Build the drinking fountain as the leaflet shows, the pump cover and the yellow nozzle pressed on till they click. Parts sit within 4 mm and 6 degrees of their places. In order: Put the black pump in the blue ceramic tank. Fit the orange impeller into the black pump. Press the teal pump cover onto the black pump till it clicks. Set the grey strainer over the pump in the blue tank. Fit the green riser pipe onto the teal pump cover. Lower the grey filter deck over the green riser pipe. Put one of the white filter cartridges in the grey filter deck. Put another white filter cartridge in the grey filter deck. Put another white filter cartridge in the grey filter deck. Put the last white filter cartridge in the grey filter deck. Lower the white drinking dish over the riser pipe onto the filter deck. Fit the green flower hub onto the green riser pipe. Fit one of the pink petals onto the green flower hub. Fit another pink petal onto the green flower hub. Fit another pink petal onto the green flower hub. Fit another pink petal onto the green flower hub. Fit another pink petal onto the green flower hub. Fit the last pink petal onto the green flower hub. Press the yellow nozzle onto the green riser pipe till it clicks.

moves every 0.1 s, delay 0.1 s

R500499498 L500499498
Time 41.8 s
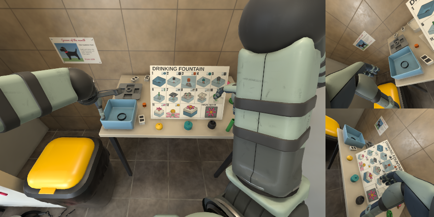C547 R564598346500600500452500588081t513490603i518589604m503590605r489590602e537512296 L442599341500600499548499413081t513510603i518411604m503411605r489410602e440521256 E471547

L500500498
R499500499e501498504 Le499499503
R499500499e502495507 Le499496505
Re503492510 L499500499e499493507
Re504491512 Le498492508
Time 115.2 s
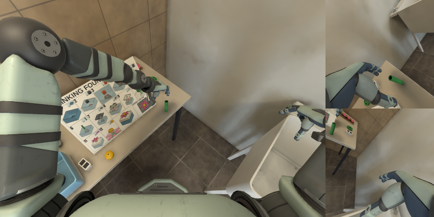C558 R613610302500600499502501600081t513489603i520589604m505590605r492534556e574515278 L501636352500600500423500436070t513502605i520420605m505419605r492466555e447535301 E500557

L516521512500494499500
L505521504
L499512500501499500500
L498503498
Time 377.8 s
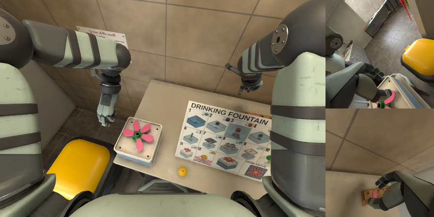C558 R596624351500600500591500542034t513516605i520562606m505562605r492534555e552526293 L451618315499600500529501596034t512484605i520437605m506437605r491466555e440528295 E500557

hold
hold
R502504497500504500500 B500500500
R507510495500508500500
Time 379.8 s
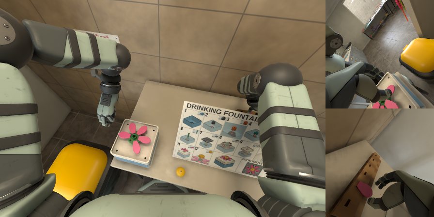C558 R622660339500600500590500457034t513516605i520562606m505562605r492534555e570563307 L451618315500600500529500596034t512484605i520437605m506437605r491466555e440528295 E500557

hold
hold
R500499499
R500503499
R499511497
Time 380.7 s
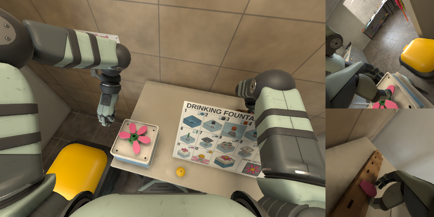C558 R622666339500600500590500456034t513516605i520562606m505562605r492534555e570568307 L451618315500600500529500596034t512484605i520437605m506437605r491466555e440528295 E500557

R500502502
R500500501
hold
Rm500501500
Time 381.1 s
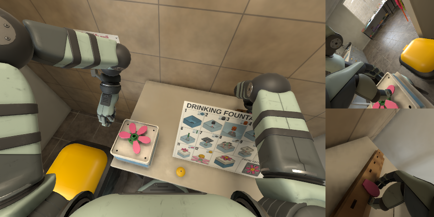C558 R623667340500600500590500456034t512516605i520562606m505562605r492534555e570571307 L451618315500600500529500596034t512484605i520437605m506437605r491466555e440528295 E500557

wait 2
Rt500505500i500495500m500497501
Rt500506500i500494500m500496501
Rt500506500i500494500m500495500
Rt500501500i500498500m500494500
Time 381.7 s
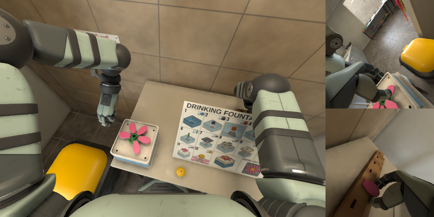C558 R623667340500600500590500457029t512519605i520559606m505561606r492534555e570571307 L451618315500600500529500596034t512484605i520437605m506437605r491466555e440528295 E500557

Rt501505499i500496499m500498499
Rt501509497i499494498m500498498r500500498
Rt501513497i499492498m500497498
Rr500500497
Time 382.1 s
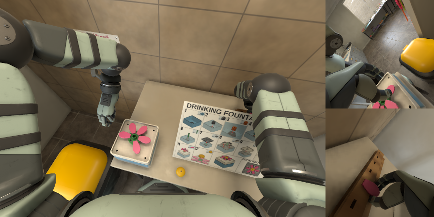C558 R623667340501600500590500457025t512520605i520558606m505557605r492534555e570571307 L451618315500600500529500596034t512484605i520437605m506437605r491466555e440528295 E500557

R499499498503500499500t502509498m500498500
R499498497508500498500t502507498i499493498m500499500r500500498
R499496496511500498500r500500498
R499495496511500498500t502507499r500500498
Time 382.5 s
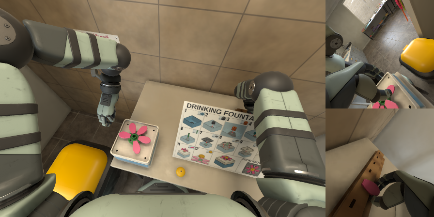C558 R623667340502600505590501457023t512522604i520559606m505555604r492534552e571568307 L451618315500600500529500596034t512484605i520437605m506437605r491466555e440528295 E500557

R498493498507500498500r500500498
R499491499
R499490500498500500500r500501498
R500489500494500501500
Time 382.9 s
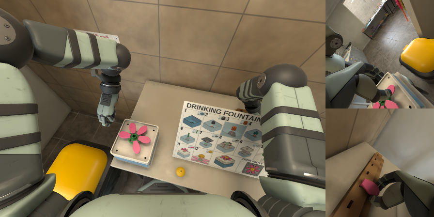C558 R622665340505599516590503457023t512521605i520558605m505555604r492534550e572562306 L451618315500600500529500596034t512484605i520437605m506437605r491466555e440528296 E500557

R500479500493500501500
R499463500493500502500
R499451500494500502500t501508498r500501499
R500447499494500501500
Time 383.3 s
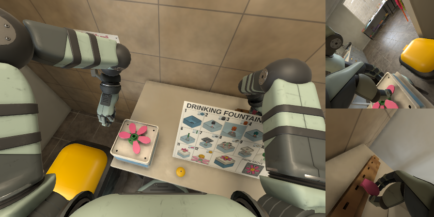C558 R622655340502600507590501456023t513521605i520558605m505555604r492535549e570557305 L451618315499600500529500596034t512484605i520437605m506437605r491466555e440528295 E500557

R499446499495500501500
R499445499497500501500
R500445499
R500446499
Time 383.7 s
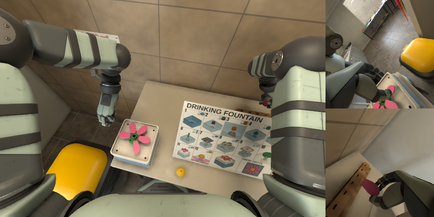C558 R623631340501600500590500456023t512522604i520558605m505555604r492536548e567542301 L451618315500600500529500596034t512484605i520437605m506437605r491466555e440528295 E500557

R498446497
R494447495500501500500
R484452489500503500500
R472461481500507500500e475476484
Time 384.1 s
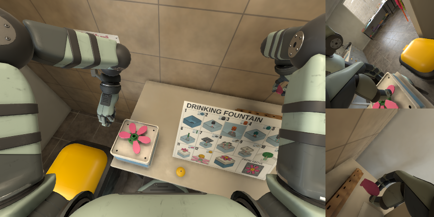C558 R621608339500600500590500456023t512522604i520558605m505555604r492536548e563529295 L451618315500600500529500596034t512484605i520437605m506437605r491466555e440528295 E500557

R462474476500509500500
R457487472499510500500
R455496470499511500500t502509498i499492499
R455499470500511500500t502510497i499492498m500498499r500501499
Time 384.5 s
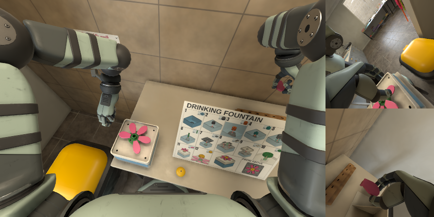C558 R606596330500600500583500445023t512522604i520558605m505555604r492536548e553518287 L452618315500600500529500596034t512484605i520437605m506437605r491466555e440528296 E500557

R455500470500511500500t502511497i499491498
R455500470499511500500m500497499
R456499471499511500500i499490498
R459499473500510501500
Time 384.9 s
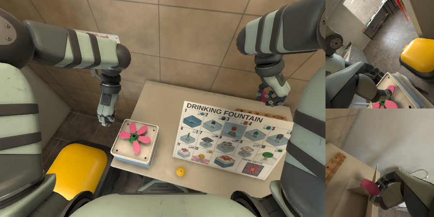C558 R586596317501600500573499432022t512522604i520558606m505555604r492537547e547511278 L451618315500600500529500596034t512484605i520437605m506437605r491466555e440528296 E500557

R466500477500509501500
R474500482500507501500
R484500489500504501500t502509498i499491498m500499500
R494500495t502507499i499492498m500501500
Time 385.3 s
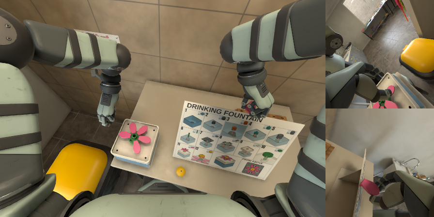C558 R571596308501600500563500423021t512522604i520558606m505554604r492537547e548507272 L452618315500600500529500596034t512484605i520437605m506437605r491466555e441528296 E500557

R499500498
hold
Rt501506499i499494499r500499501
Rt501505499m500500501 B498503504
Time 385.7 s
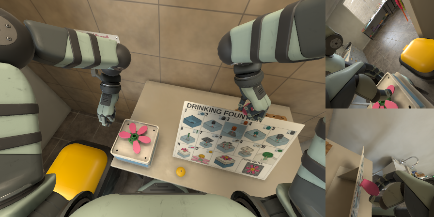C558 R569596307500600500562500422023t513521604i520558606m505555604r492537547e548507271 L452618315500600500529500596034t512484605i520437605m506437605r491466555e441528296 E500557

Rr500499502 B491512516
B482524531
R493497495500500499500r500499502 B473535545
B468541554
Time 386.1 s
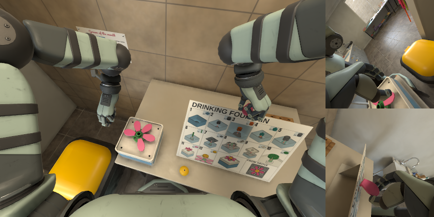C558 R568597306499600500562500422023t513521605i520558606m505555605r492536548e545507269 L450618314499600499529501596034t512484605i520437605m506437605r491466555e437527294 E500557

B466543557
B469540553
B474533544
B482522530
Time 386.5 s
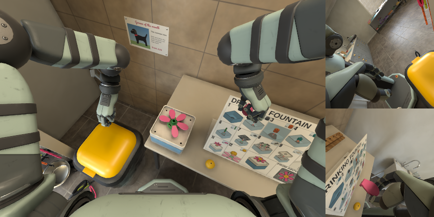C558 R570595307501600500562499422023t513521605i520558606m505555605r492535550e551507271 L452618315500600500529500596034t512484605i520437605m506437605r491466555e443528296 E500557

B492510514
hold
hold
hold
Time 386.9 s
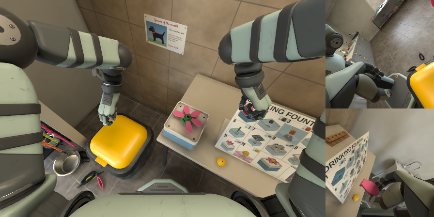C558 R570596308500600500562500422023t513521605i520558606m505555605r492535550e550508273 L453618316500600500529500596034t512484605i520437605m506437605r491466555e443528297 E500557

hold
hold
hold
hold
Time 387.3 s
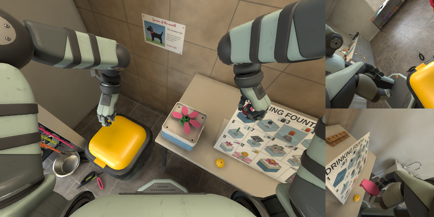C558 R569596307500600500562500422023t513521605i520558606m505555605r492535550e548507271 L451618315500600500529500596034t512484605i520437605m506437605r491466555e440528295 E500557

hold
hold
R490505501
R477510502500501500500
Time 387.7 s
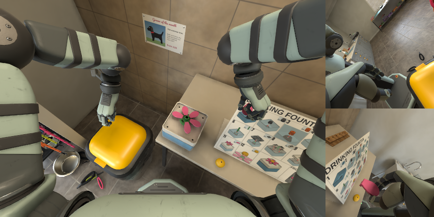C558 R569596307500600500562500422023t513521605i520558606m505555605r492535550e548507271 L451618315500600500529500596034t512484605i520437605m506437605r491466555e440528296 E500557

R465516505500502500500
R458521508500503500500
R454523509500505501500
R452524509500507501500
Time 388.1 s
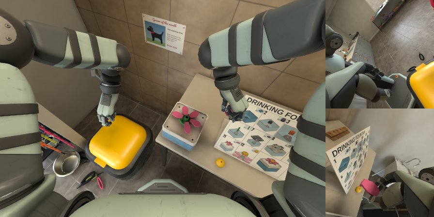C558 R555603310501600499560499420023t513521605i520558606m505555605r492535550e546512278 L452618315500600500529500596034t512484605i520437605m506437605r491466555e441528296 E500557

R452524508500511501500
R453524508501514500500t502506499
R455524508501517500500t502507499i499493498m500499499
R457526507500518501500t502506499i499494498m500500499r500501499
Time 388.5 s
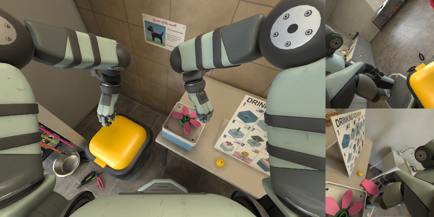C558 R534614315500600500547499412023t513521605i520558606m505555605r492535550e542523289 L452618315500600500529500596034t512484605i520437605m506437605r491466555e441528296 E500557

R464531506500516501500t501507498i499493498
R473534505500513501500t501509498m500499500
R485530502500508501500t501510498i499492498r500500499
R495523500t501508498i499493498m500499500r500500498
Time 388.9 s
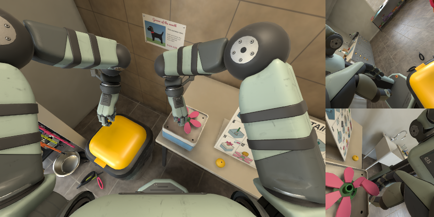C558 R518628318500600499524499403023t513521604i520558606m505555604r492536549e539538300 L452618315500600500529500596034t512484605i520437605m506437605r491466555e441528295 E500557

R500512498t501507499
R501504498t502508499
hold
R501499499
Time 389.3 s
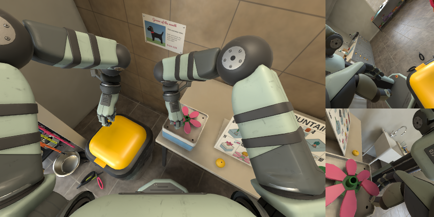C558 R516634318500600499522499402023t513521605i520558605m505554604r492536547e539544302 L452618315500600500529500596034t512484605i520437605m506437605r491466555e440528295 E500557

hold
hold
hold
R502499498
hold
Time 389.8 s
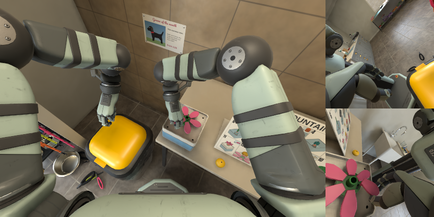C558 R516634318500600499522499402022t513521605i520558605m505554604r492536547e539544302 L452618315500600500529500596034t512484605i520437605m506437605r491466555e441528295 E500557

hold
hold
R500501499500498501500
R501502500501496501500t500508498
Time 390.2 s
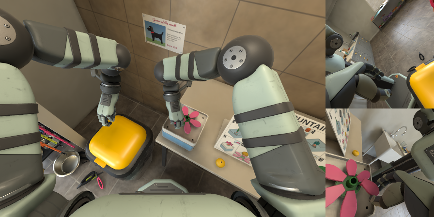C558 R517634318499600499522499403022t513521605i520558605m505554604r492536547e539543302 L452618315500600500529500596034t512484605i520437605m506437605r491466555e441528295 E500557

R501502500501495502500
R501502500500494502500
R501502500500495502500
R501502500500496502500
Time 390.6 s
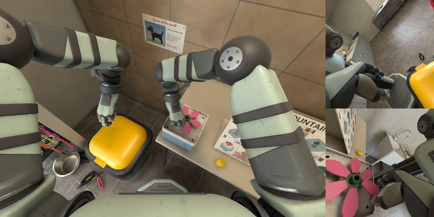C558 R517636319497600499530500405022t512521605i520558605m505555604r492536547e538543302 L452618315500600500529500596034t512484605i520437605m506437605r491466555e441528296 E500557

R501502499500497501500
R501502498
R501502497
R500502497
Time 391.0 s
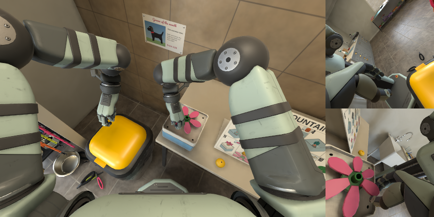C558 R517637319496600499533501406022t512521605i520558605m505555604r492536547e538544302 L452618315500600500529500596034t512484605i520437605m506437605r491466555e441528295 E500557

R500502497
R500501497
R501501498499500502500t503508499
R501501499499500503500
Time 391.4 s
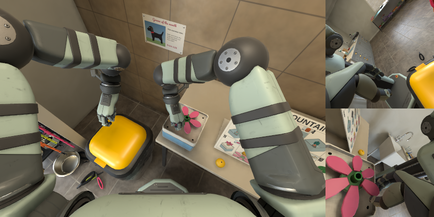C558 R517638318495600499533501406022t512521605i520558605m505555604r492536547e538544302 L452618315500600500529500596034t512484605i520437605m506437605r491466555e441528295 E500557

R501501500499500503500
R500502499
R500503499500500500500t501505498i500495499m500501500r500500501
R500503498501500498500r500500502
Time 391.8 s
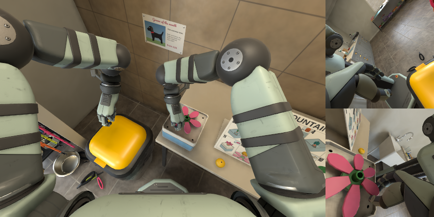C558 R516639318492600498533501406022t513521605i520558605m505554604r492536547e539545303 L452618315500600500529500596034t512484605i520437605m506437605r491466555e440528295 E500557

R500504498502500497500
R500504498502500497500
R500502498502500497500
hold
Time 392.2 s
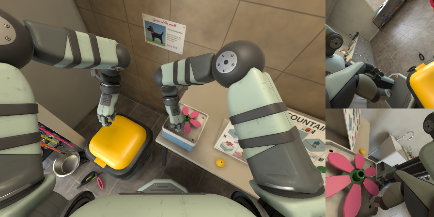C558 R517640318496600500533501406023t513521604i520558605m505555604r492536549e538546303 L452618315500600500529500596034t512484605i520437605m506437605r491466555e441528296 E500557

R501500499501500499500
R501500499501500499500
R501500498501500499500
R500500498501500498500
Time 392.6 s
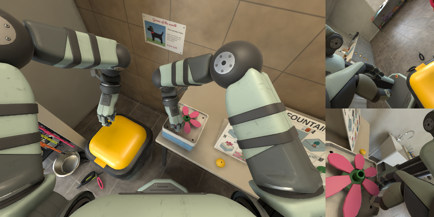C558 R517641318498600501533502406023t513521604i520558605m505555604r492536549e537546303 L452618315500600500529500596034t512484605i520437605m506437605r491466555e441528296 E500557

hold
R500500499501500499500
R501500499501500499500
R501500498501500499500
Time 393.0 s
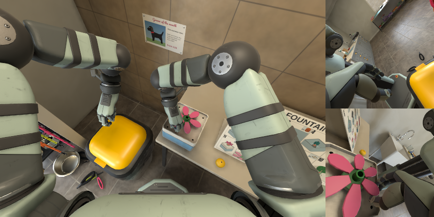C558 R516641318500600503534502406023t513521604i520558605m505555604r492536549e536546302 L452618315500600500529500596034t512484605i520437605m506437605r491466555e441528296 E500557

R501500498501500499500
R501500499501500499500
hold
hold
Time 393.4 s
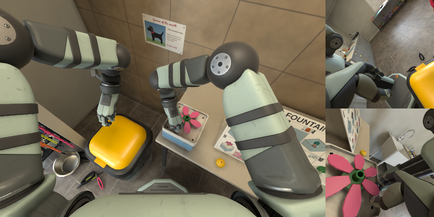C558 R517641318502600504534503406023t513521604i520558605m505555604r492536549e535546302 L452618315500600500529500596034t512484605i520437605m506437605r491466555e441528296 E500557

hold
hold
R500499498
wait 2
R502500498501499499500
R503500498502498499500
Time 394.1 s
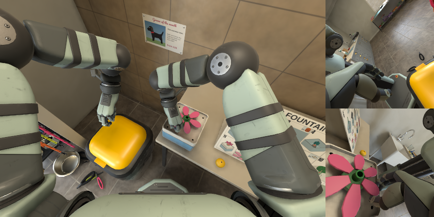C558 R516641318502600504534503406023t513521604i520558605m505555604r492536549e535546302 L452618315500600500529500596034t512484605i520437605m506437605r491466555e441528296 E500557

R503499498502496499500
R502499497501496499500
hold
hold
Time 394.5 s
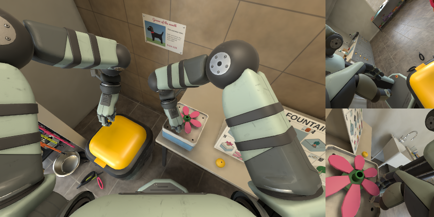C558 R517641318503600506538504408023t513521604i520558605m505555604r492536549e534545301 L452618315500600500529500596034t512484605i520437605m506437605r491466555e441528296 E500557

R501499500500501500500
R500499500500503500500
R500500500500504500500
R500500500500503501500
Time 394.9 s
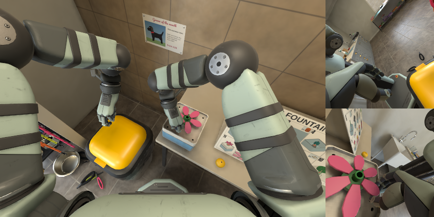C558 R517641318504600506536504407023t513521604i520558605m505555604r492536549e534545302 L452618315500600500529500596034t512484605i520437605m506437605r491466555e441528296 E500557

hold
R501499499500501500500
hold
hold
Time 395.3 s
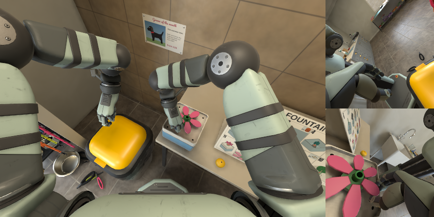C558 R517641318503600506533504406023t513521604i520558605m505555604r492536549e535546302 L452618315500600500529500596034t512484605i520437605m506437605r491466555e441528295 E500557

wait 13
Rt501505499i499495499r500499501
Rt500502500i500498500r500500501
Rt500499500i500501500r500501500
Rm500501500r500501499
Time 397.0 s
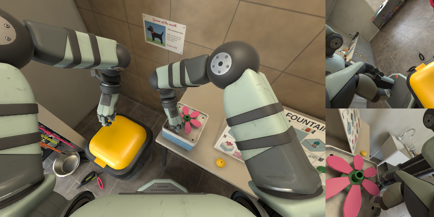C558 R517641318504600506533504406024t513521604i520558606m505555604r492535550e535546302 L452618315500600500529500596034t512484605i520437605m506437605r491466555e441528296 E500557

R500500499t500499500i500501500m500502500
Rt500499500i500501500
Rt500497500i500503500m500503500
Rm500503500
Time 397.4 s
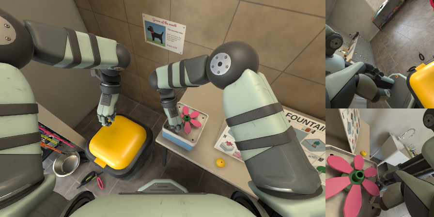C558 R517641319504600506533504406027t513519604i521560606m505557604r492536549e535546302 L452618315500600500529500596034t512484605i520437605m506437605r491466555e441528296 E500557

Rm500504501r500499502
Rr500499504
R501498498m500503501r500498505
R501489498i499500500r500499504
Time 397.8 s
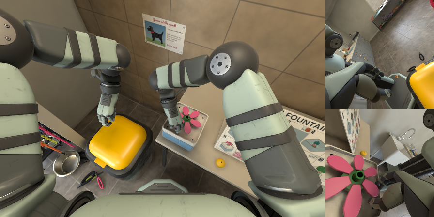C558 R517641319504600506533504406033t513517604i521562606m505561605r492535550e535546302 L452618315500600500529500596034t512484605i520437605m506437605r491466555e441528296 E500557

R502480499499500501500r500499503
R502484499
R501494498
hold
